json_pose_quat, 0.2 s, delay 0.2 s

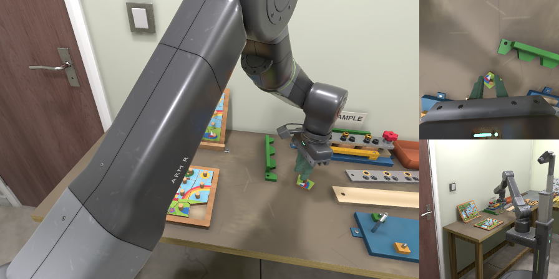R 545 -378 861, 0 0 -100, 94 34 0, 23. Base. Camera 27 -186 1331, 79 12 -60, 16 -99 2
{"arm": {"position": [0.545, -0.378, 0.861], "rotation": [0.002, -0.573, -0.820, 0.000], "gripper": 0.023}, "base": [0.000, 0.000, 0.000]}

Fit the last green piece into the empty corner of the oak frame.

{"arm": {"position": [0.558, -0.402, 0.851], "rotation": [0.000, -0.573, -0.820, 0.001]}}
